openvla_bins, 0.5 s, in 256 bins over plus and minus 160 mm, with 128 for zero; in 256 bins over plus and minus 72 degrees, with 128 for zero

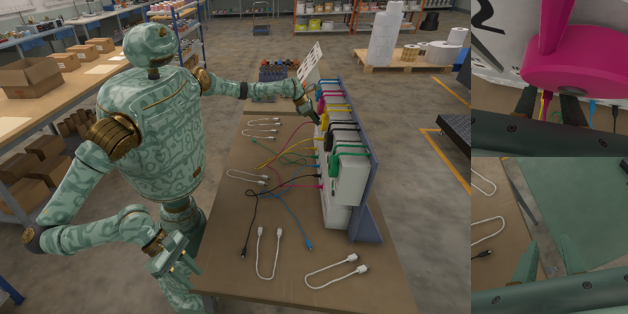R -110 315 691, 65 73 20, -39 55 -74, 32. L 381 -169 1235, 66 66 37, -16 60 -79, 32. Base. Camera 1674, -5 -81 -58

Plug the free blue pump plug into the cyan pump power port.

128 128 128 128 128 128 74 79 102 116 128 129 128 74 128 128 128
